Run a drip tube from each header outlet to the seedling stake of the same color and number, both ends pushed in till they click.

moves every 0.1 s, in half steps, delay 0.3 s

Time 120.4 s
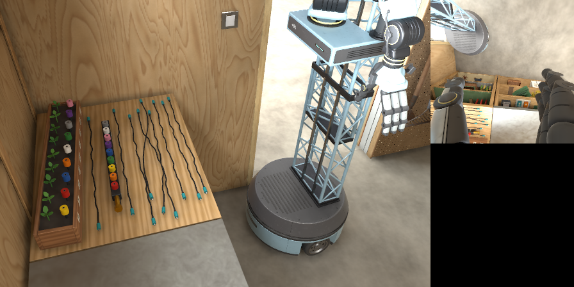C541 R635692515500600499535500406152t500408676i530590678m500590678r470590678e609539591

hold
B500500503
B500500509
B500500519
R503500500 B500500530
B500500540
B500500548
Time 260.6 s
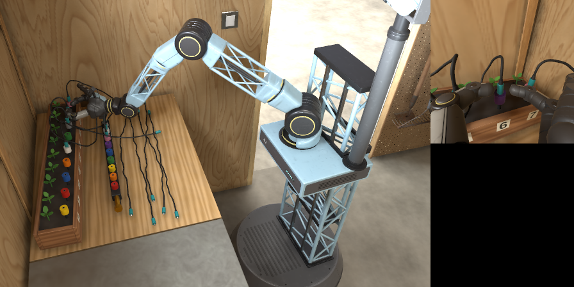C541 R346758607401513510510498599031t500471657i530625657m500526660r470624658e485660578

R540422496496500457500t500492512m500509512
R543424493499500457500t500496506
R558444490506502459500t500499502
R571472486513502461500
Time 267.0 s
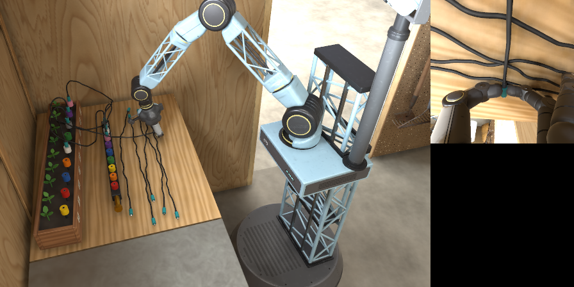C541 R437793609514598516451493587005t500489656i530617664m500517659r470601673e506640590

R479404498496508525500t500516490i500492505m500474484r500491504e571442495
R472408499496512531500t500513493i500492505m500478488r500491503e574444495
R465416500496512534500t500511493i500492505m500480489r500497501e570450490
R456420497496512537500i500494503r500502499e563458486
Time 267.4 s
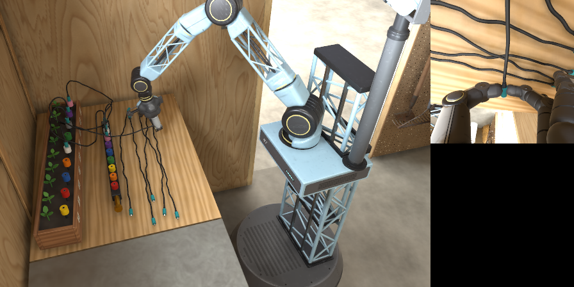C541 R435779609507599514453491588005t500489656i530606671m500517659r470593677e517630589

R449424492496512537500t500511494i500498501m500482490r500505498e554464485
R445430493494512538500t500512493m500480489r500505498e546472488
R441440492494512538500t500513492i500500499m500478487r500504499e534478490
R441452492494512538500t500516490m500475484r500503499
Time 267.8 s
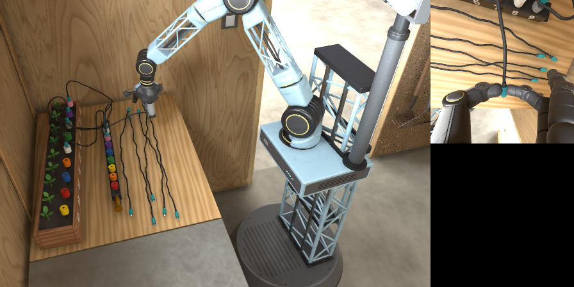C541 R427761608483598512464483592006t500488657i530597676m500517659r470588678e529621586

R442468490494512538500t500518488i500499500m500471481r500502499
R445484488494512538500t500520486i500498501m500468477
R451494485494510538500t500522484m500465474
R458498481494510538500t500522483i500498501m500464472
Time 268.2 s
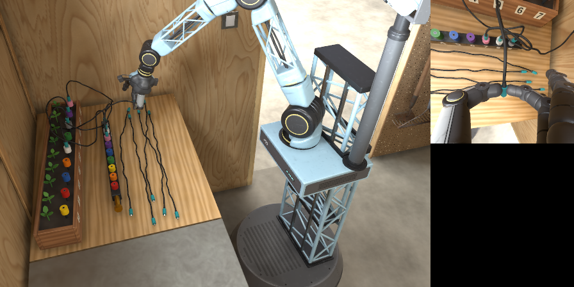C541 R414749606459591510478479595005t500489657i530597675m500517659r470593677e534618584

R470502479494510538500
R481502474493510539500
R493502471494510541500
R504500469495512539500
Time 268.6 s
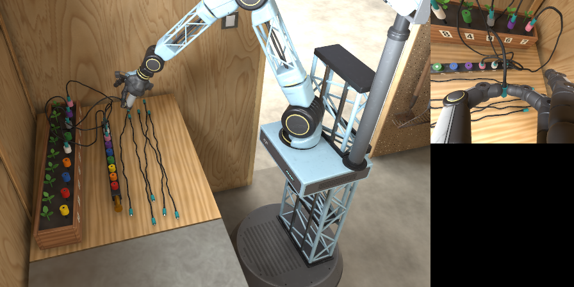C541 R403747603437577510491479597005t500489657i530595676m500517659r470594676e533618580

R512504462496512537500
R516508458496514537500
R512520454494518535500
R500534446496518534500
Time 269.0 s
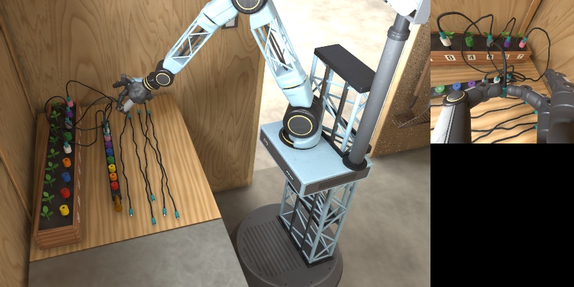C541 R402746596419558513504483598005t500489657i530595676m500517659r470594676e530618572

R483546443496516534500
R464556443494514532500
R451562447493510528500
R451564455495506521500
